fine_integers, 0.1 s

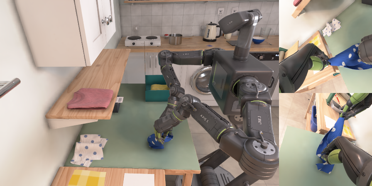R 349 108 917, 0 1 -100, 49 87 1, 0, tips 15 40 124, 21 51 126, 4 48 125, -13 46 122, -28 49 109. L 400 244 1009, -1 0 -100, -100 -1 1, 0, tips 15 -42 124, 22 -52 126, 5 -44 124, -12 -47 122, -28 -49 110. Base. Camera 463 883 1625, 5 -86 -51, -100 -4 -3
34937,10793,91742,7886,30406,109,0,1521,3989,12445,2089,5122,12588,396,4774,12474,-1260,4648,12186,-2799,4930,10937,39985,24445,100872,22236,-22097,-157,0,1531,-4231,12420,2219,-5247,12634,536,-4435,12434,-1239,-4733,12173,-2782,-4914,10952,0,0,0

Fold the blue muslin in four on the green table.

34943,10805,91709,7809,30430,83,0,2078,7876,10222,1887,2720,11357,490,3839,11945,-1262,4697,12191,-2783,4956,10935,40005,24472,100838,22224,-22108,-150,0,2004,-7993,10237,1893,-2768,11426,491,-3558,11850,-1240,-4727,12173,-2783,-4995,10947,-8,-9,1
